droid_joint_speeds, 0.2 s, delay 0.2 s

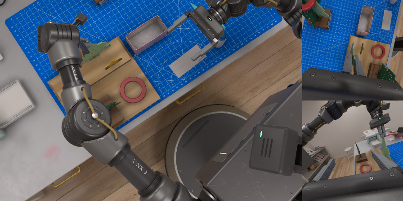R joints 28 38 -16 126 -55 14 -106, 441 -98 266, 13 99 -7, 98 -14 -15, 110. L joints 105 5 -122 46 -63 50 -142, 674 108 211, -7 -35 -93, -98 21 0, 7. Torso joints 674. Base. Camera 280 198 1415, 9 -8 -99, -72 -70 -1

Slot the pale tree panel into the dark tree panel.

[-0.01, 0.00, 0.00, 0.01, 0.00, 0.00, 0.00, 0.00, 0.10, -0.03, -0.05, -0.02, -0.04, 0.11, 0.00, 1.00, 0.001, 0.000, 0.000, 0.00]
